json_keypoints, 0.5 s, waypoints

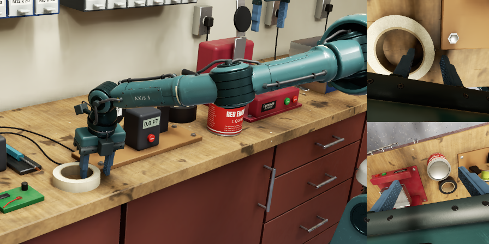R 413 57 344, 0 0 -100, 0 100 0, 110. L 466 614 20, 19 -5 -98, -25 -97 0, 50. Camera -537 1409 647, 63 -69 -35, -71 -70 9
{"right": {"points": [412.5, 57.3, 464.2, 412.6, -7.6, 344.1, 412.6, 122.4, 344.2]}, "left": {"points": [442.6, 620.1, 137.3, 457.2, 580.5, 19.7, 474.7, 647.9, 19.8]}}

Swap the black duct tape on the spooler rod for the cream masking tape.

{"right": {"points": [412.3, 57.0, 464.3, 412.4, -7.8, 344.2, 412.4, 122.2, 344.4]}, "left": {"points": [442.6, 619.8, 137.5, 462.6, 600.5, 19.9, 469.8, 627.7, 20.0]}}
